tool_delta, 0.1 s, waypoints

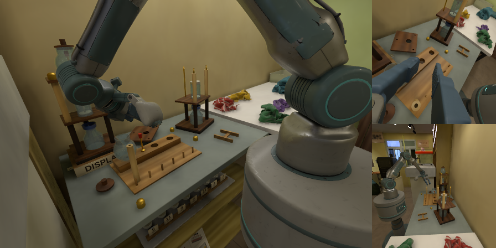R -171 216 561, 27 64 72, 94 -2 -33, 34. Base. Camera 453, -2 41 91, 100 6 0

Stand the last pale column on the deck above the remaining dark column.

R441498476511499493500 B501500500
